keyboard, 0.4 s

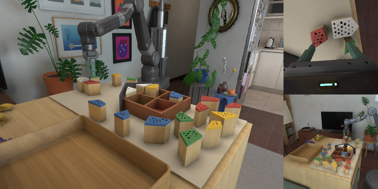R -280 228 963, 1 100 0, -51 1 86, 94. Base. Camera 354, 1 35 94, 100 -2 0

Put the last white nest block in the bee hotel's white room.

> a51 f20 w19 q4
